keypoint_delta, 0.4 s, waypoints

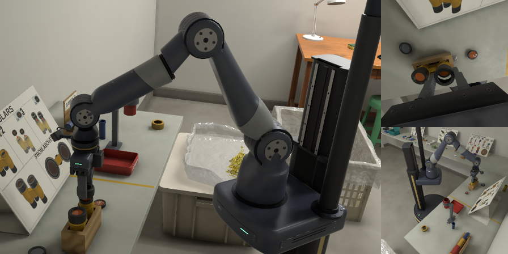R -226 669 1034, -1 100 0, 7 0 100, 43. Base. Camera 1579, 3 41 91, 100 -8 0

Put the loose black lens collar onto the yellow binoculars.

R501500499502500507500501490 B500500500
